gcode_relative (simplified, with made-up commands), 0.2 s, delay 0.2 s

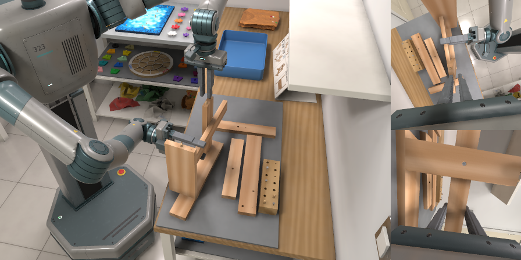R 555 196 949, 95 32 1, -1 0 100, 50. L 473 307 1092, 3 1 -100, -94 -33 -3, 15. Base. Camera 1070 -376 1818, -49 51 -71, 73 68 -1

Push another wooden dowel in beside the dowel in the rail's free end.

T1 G91 G1 X0.2 Y0.4 Z-0.2 A0.0 B0.0 C0.0 S39.5
T2 G91 G1 X26.5 Y3.7 Z3.0 A0.4 B-0.8 C1.5 S15.2
